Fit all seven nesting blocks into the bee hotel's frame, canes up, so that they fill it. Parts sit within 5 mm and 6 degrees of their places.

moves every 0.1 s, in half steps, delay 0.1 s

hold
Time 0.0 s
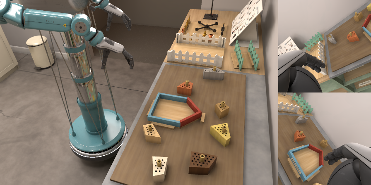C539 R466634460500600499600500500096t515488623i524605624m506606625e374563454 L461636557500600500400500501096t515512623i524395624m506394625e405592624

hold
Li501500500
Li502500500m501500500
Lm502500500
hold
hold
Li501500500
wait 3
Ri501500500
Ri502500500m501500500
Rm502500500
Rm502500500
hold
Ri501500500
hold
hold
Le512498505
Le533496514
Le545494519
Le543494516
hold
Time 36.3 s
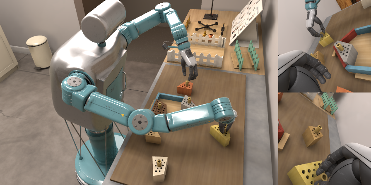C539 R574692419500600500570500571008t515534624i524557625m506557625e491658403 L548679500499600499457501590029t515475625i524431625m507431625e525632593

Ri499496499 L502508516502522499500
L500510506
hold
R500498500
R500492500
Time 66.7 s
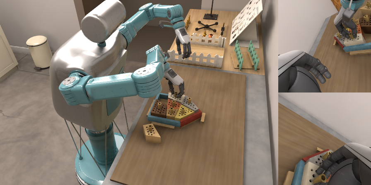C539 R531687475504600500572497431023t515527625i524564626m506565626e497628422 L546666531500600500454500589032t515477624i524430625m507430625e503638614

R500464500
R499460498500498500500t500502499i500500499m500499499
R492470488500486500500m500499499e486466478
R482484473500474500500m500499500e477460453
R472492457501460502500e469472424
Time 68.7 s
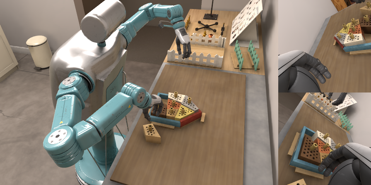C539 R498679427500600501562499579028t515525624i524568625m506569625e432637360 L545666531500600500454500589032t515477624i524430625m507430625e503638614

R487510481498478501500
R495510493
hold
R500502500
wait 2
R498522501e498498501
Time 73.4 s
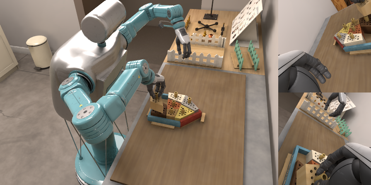C539 R507669457501600499575500566008t515535624i524558625m506557625e463621375 L545666531500600500454500589032t515477624i524430625m507430625e503638613

R527498582501518497500
R526502578501518497500e564470573
R522520567501516497500e555484565
R516538550499512498500e547502555
R508532527500506500500e530512530
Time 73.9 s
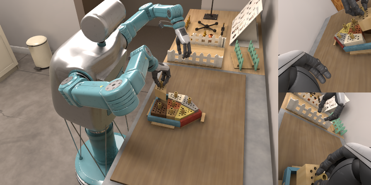C539 R513672477502600499584499554008t515535624i524558625m506557625e480616393 L545666531500600500454500589032t515477624i524430625m507430625e503638614

Re509506507
hold
hold
R502504499500502500500
R503508501
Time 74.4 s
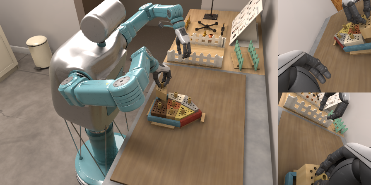C539 R514675479502600499585499553008t515535624i524558625m506557625e481617394 L546666531500600500454500589032t515477624i524430625m507430625e503638614

R500512500502502499500t498507498m500494498
R500516500
R500518500500500500500
R500518500
R501512496
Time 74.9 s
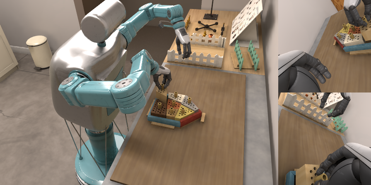C539 R514679479502600499586498552008t515534624i524558625m506557626e483619394 L546666531500600500454500589032t515477624i524430625m507430625e503638614

R503504490
R504498488
R504500488
R502508493
R501516497
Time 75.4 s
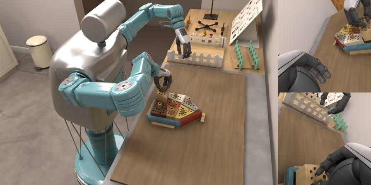C539 R515680476502600499586498552008t515534624i524558625m506557626e482621392 L545666531500600500454500589032t515477624i524430625m507430625e503638614

R500518500e504504505
R500518500
R500512500
hold
hold
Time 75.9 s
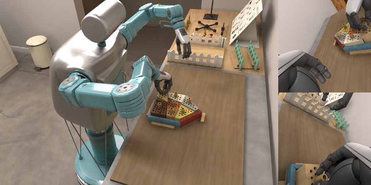C539 R515684476502600499586498552008t515534624i524558625m506557626e482622392 L545666531500600500454500589032t515477624i524430625m507430625e503638614

hold
R501514502496502508500
R502528506494504513500
R502530506
R501520502m500493497
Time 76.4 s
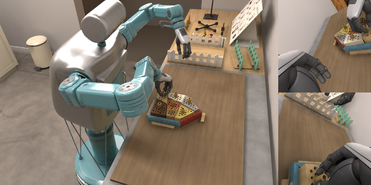C539 R515688477496600497586505550008t515534625i524558625m506557626e485624395 L546666531500600500454500589032t515477624i524430625m507430625e503638614

R500512500
R498508501
R499504503
hold
R501502502
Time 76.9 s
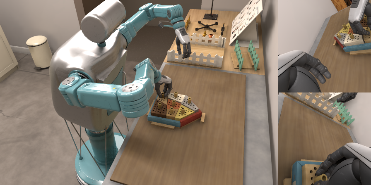C539 R515690477497600497586504550008t515533625i523557625m506556625e485625395 L545666531500600500454500589032t515477624i524430625m507430625e503638614

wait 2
Rt500504499i500499500m500497499
Rt501500500i500500501m500499500
Rt500499500i500501500m500501500
Rt500499500i500502500m500502500
R500502500t499498500i500503500m500503500
R500500500t500498500i500504500m500503500
R500490500t500493500i500509500m500510500
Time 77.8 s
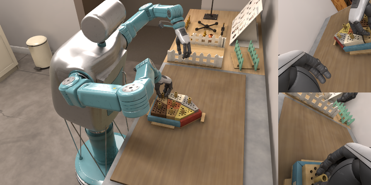C539 R515690478497600497586505550014t515530625i524560625m506559626e485625395 L545666531500600500454500589032t515477624i524430625m507430625e503638614

R500474500t500493499i500510500m500511500
R500454500
R501442497e483462495
R496454476e473472478
R491476450500502500500e461488457
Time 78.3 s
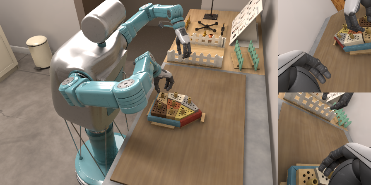C539 R515680476497600497586504550031t515523624i524570625m506570626e482619393 L545666531500600500454500589032t515477624i524430625m507430625e503638614

R485484423502504499500e442500434
R481482405502506499500e424506419
R480480397500506500500e406512417
R479480395500506500500e400514423
R479480395500506500500e398520434
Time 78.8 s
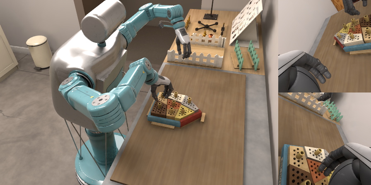C539 R510674448498600498589503545031t515523624i524570625m506570626e461621373 L545666531500600500454500589032t515477624i524430625m507430625e503638614

R480480397502504499500e395528444
R480478397501504497500e392530454
R481480394499506498500e396530465
R481480394500506500500e402530476
R481480399500506500500
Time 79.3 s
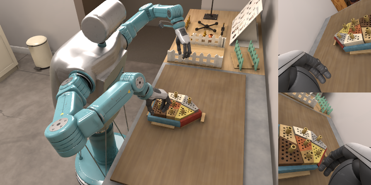C539 R505669423499600500591501542031t515523624i524570625m506570626e432629362 L545666531500600500454500589032t515477624i524430625m507430625e503638614

R482484415500504500500
R488488436500502500500
R494492466500502500500
hold
R502500499
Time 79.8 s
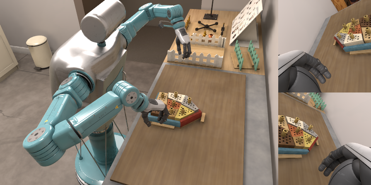C539 R502666409499600500592500539031t515523624i524570625m506570626e421633360 L545666531500600500454500589032t515477624i524430625m507430625e503638614

hold
hold
R500500500
hold
hold
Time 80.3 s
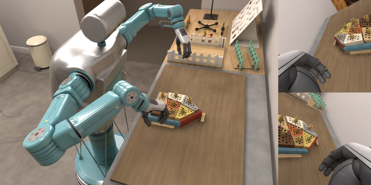C539 R502666409499600500592501539031t515523624i524570625m506570626e421633360 L545666531500600500454500589032t515477624i524430625m507430625e503638614

hold
hold
hold
hold
hold
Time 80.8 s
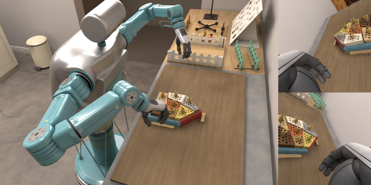C539 R502666409499600500592501539031t515523624i524570625m506570626e421633360 L545666531500600500454500589032t515477624i524430625m507430625e503638614

done
